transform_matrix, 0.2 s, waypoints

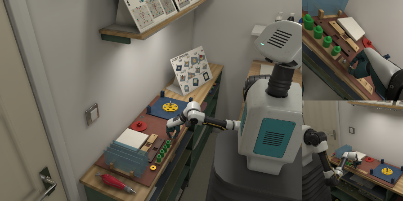R 383 -295 38, 0 0 -100, 100 7 0, 3, tips 15 34 125, 16 60 126, 7 44 68, -10 41 61, -21 40 55. Base. Camera 192 762 970, 24 -81 -54, -96 -28 -1
matrix: -0.070 0.998 0.001 0.383 0.998 0.070 0.000 -0.295 0.000 0.001 -1.000 0.038; gripper: 0.003; thumb: 0.015 0.034 0.125; index: 0.016 0.060 0.126; middle: 0.007 0.044 0.068; ring: -0.010 0.041 0.061; little: -0.021 0.040 0.055
base: 0.000 0.000 0.000

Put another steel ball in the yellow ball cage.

matrix: -0.070 0.998 0.002 0.384 0.998 0.070 0.000 -0.296 0.000 0.002 -1.000 0.059; gripper: 0.000; thumb: 0.016 0.039 0.123; index: 0.017 0.055 0.124; middle: 0.007 0.044 0.067; ring: -0.010 0.041 0.060
